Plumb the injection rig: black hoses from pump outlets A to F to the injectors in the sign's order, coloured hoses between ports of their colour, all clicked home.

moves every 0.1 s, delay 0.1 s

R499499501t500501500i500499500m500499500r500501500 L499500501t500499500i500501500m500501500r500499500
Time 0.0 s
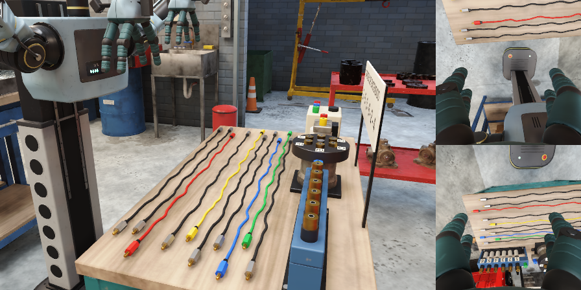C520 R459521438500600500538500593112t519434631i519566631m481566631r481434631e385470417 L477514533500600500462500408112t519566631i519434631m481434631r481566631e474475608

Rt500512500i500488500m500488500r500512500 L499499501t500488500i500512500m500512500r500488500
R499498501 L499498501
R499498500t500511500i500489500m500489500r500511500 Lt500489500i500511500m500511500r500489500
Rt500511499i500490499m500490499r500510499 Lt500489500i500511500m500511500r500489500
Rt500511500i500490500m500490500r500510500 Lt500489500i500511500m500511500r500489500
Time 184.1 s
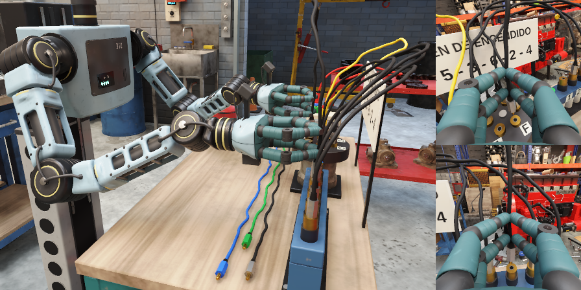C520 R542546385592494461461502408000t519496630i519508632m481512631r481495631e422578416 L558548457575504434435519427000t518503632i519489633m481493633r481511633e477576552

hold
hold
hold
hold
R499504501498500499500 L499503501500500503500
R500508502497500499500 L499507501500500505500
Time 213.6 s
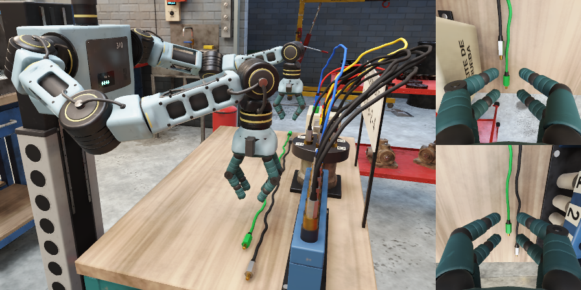C520 R521580406501600501595500470019t519483631i519518631m481518631r481482631e446543403 L567581553500600500404500529020t519519629i519483628m481484629r481517629e497542582

R499512500t500504500i500496500m500496500r500504500 L501522507t500501502
R499512500t500511496i500482493m500483494r500518493 L501521507500502500500t500487496i500519493m500519492r500481493
R499513501t500499501i500502502m500502502r500498502 L501521506t500498501i500501501m500500501r500499501
R498513501t500509496i500486494m500487494r500513494 L500519505501501499500t500490496i500516494m500516493r500484493
R498512501500499500500t500496502i500507503m500506503r500493503 L499517502t500505502i500492503m500491503r500508503
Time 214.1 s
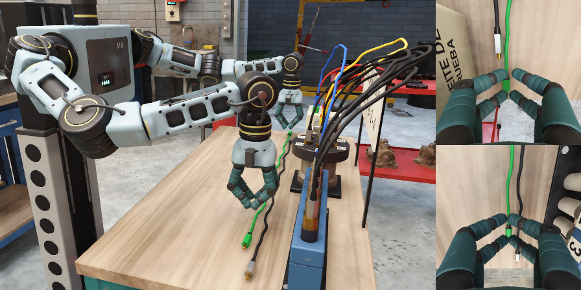C520 R521585406500600501596500471001t519490629i519507629m481508629r481492629e445545403 L568591556500600500405500531008t519514630i519490628m481490628r481510629e496544582

R498512500t500496502 L499515501m500492503
R499512500i500508503r500493503 L496514501i500490504
R499512500 L485510504
R499512501 L474504507
R498512501499499500500 L477499506
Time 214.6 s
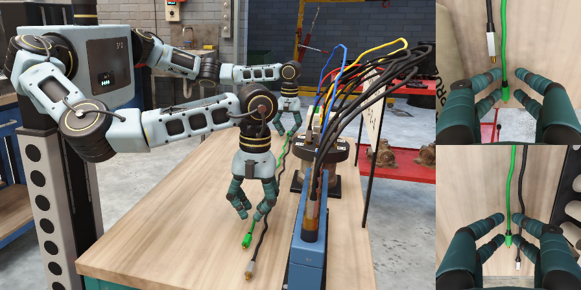C520 R521591406500600501596500471009t519487631i519512631m481513631r481487631e445548404 L567597557501600501405500531017t519517631i519484631m481484631r481516631e494547583

R498511501 L488496500
R499511500 L497497487499497501500
R500511499 L499501476499495501500
R499512500 L499505479
R498513500 L498508488
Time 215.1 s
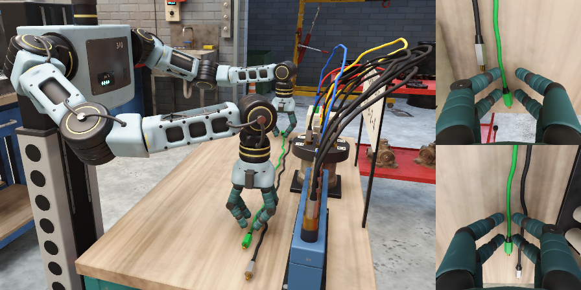C520 R521596407500600500596500472010t519487631i519513631m481513631r481487631e444549405 L562597555500600500404500529018t519517631i519483631m481483631r481517631e492550587

R498514501 L498512497
R499514501 L498514500
R499511501 Li500499500
Rt500504500i500495500m500495500r500504500 L499512500t500496501i500505500m500505500r500496501
Ri500495500m500495500 L500512500501500501500t500497501i500504500m500505500r500497501
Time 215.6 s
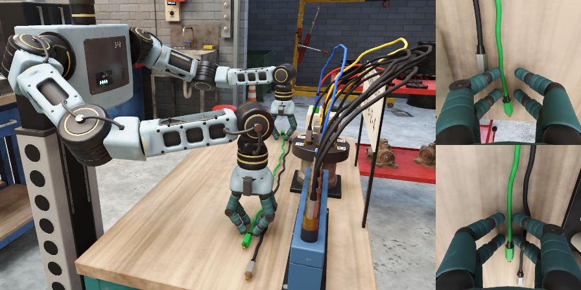C520 R520599407501600499596499472010t519488631i519514631m481514631r481488631e444551405 L561599552502600500404502527018t519516630i519482631m481482631r481516630e492551585

Lt500497501r500497501
Rt500504500i500495500m500495500r500504500 Lt500496500i500505500m500505500r500496500
Rt500504500i500495500r500504500 Lt500496500m500505500r500496500
Rt500504500i500495500m500495500r500504500 Lt500496500i500505500m500505500r500495500
Rt500504500i500495500m500494500r500504500 Lt500496500i500505500m500505500r500495500
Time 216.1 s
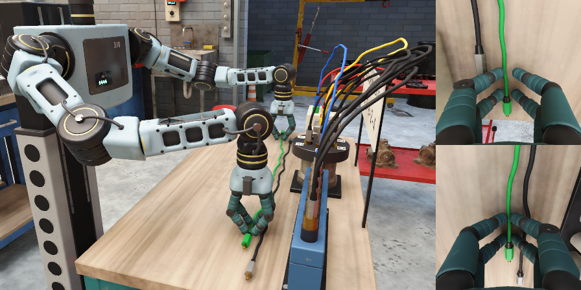C520 R521599407502600499596498473001t519492631i519509631m481511632r481491631e445551406 L561599552501600500404501527009t519512631i519487631m481487631r481512631e492551584

Rt500505500i500494500r500505500 Lt500496500i500505500m500505500
Rt500506500i500493499m500493499r500506500 Lt500496500i500505500m500506500r500495500
Rt500507499i500497499m500497499r500507499 Lt500501500i500505500m500501500
Rt500502499r500508499 Li500505500r500495500
Rt500515492i500476488m500476488r500522488 Li500506500r500494500
